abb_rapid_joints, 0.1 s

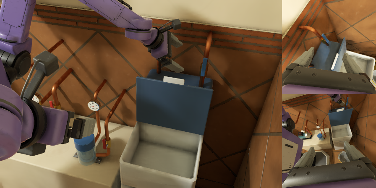R joints 124 46 86 101 125 80 -60, 429 -25 1192, -8 74 -67, 100 7 -5, 94. L joints 166 12 -17 109 98 27 39, 558 501 1065, 55 52 -66, 24 -85 -47, 94. Torso joints 691. Camera 668 -326 1531, -23 76 -61, 96 29 1
T_ROB_R: MoveAbsJ [124.4,46.2,85.9,101.0,125.3,79.9,-59.9], vmax, fine, tool0;
T_ROB_R: g_MoveTo 94.0;
T_ROB_L: MoveAbsJ [166.1,12.0,-17.4,108.7,98.0,26.7,39.4], vmax, fine, tool0;
T_ROB_L: g_MoveTo 94.0;
Set_torso [690.7];

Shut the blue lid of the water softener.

T_ROB_L: MoveAbsJ [165.8,13.3,-16.9,108.6,98.9,27.4,36.9], vmax, fine, tool0;
